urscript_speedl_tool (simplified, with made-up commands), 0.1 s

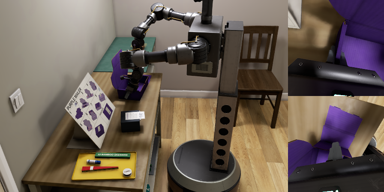R -83 909 1974, -4 100 3, 95 3 31, 0. L -167 989 1697, -43 90 11, 24 0 97, 9. Base. Camera 1015, -2 50 86, 100 5 0

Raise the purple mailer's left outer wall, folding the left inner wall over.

right: speedl(in_tool([0.148, 0.017, 0.011, 0.07, 0.04, -1.36]), a=5)
right: rq_move(255)
left: speedl(in_tool([0.095, -0.015, 0.058, 0.00, 0.00, 0.00]), a=5)
left: rq_move(240)
set_base([0.000, 0.000, 0.00])
